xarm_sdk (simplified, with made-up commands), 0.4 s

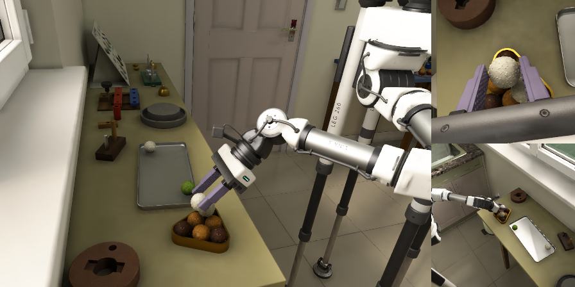R 716 -127 909, 66 -26 -71, -38 -93 -1, 40. Camera 1079 306 1352, -59 -65 -48, -76 65 6
arm.set_servo_cartesian([715.7, -127.1, 909.0, -179.4, -44.9, -22.6])
arm.set_gripper_position(306)

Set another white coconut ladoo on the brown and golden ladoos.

arm.set_servo_cartesian([727.6, -131.7, 889.3, -179.5, -44.9, -22.6])
arm.set_gripper_position(290)
